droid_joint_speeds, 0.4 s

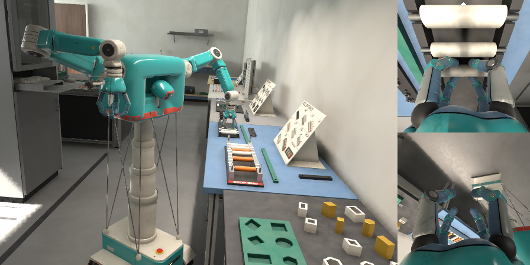R joints 66 117 -60 122 112 -86 -101, 303 -481 303, 1 -1 -100, -57 82 -1, 42, tips 0 -28 123, 28 0 123, 0 27 123, -28 0 123. L joints 12 108 -61 115 -93 38 -86, 222 560 30, 0 0 -100, -26 -97 0, 30, tips 0 21 122, 21 0 122, 0 -22 123, -22 0 122. Torso joints 481. Base. Camera 1125 -1227 559, -51 81 -27, 83 55 6

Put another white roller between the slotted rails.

[0.00, 0.00, 0.00, 0.00, 0.00, 0.00, 0.00, 0.67, 0.000, 0.000, 0.000, 0.000, 0.000, 0.000, 0.000, 0.000, 0.000, 0.000, 0.000, 0.000, 0.08, 0.36, 0.08, 0.20, 0.37, 0.07, -0.18, 0.88, 0.000, 0.000, 0.000, -0.003, 0.000, 0.000, 0.000, 0.003, 0.000, 0.003, 0.000, -0.002, 0.000, 0.000, 0.000, 0.000]
